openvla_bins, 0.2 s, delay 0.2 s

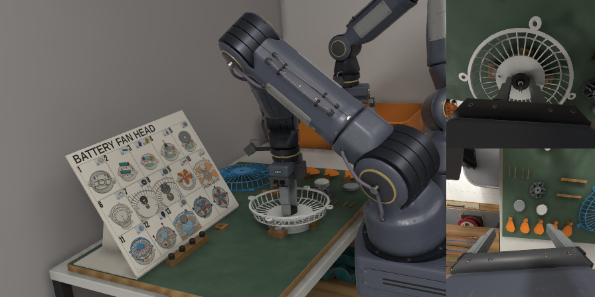R 343 -53 1555, 11 96 27, -92 0 39, 110. L 160 139 1382, 10 96 27, 43 -28 86, 37. Base. Camera 590, -11 -96 -27

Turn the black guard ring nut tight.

128 128 128 128 128 128 255 128 128 128 132 164 138 78 128 128 128
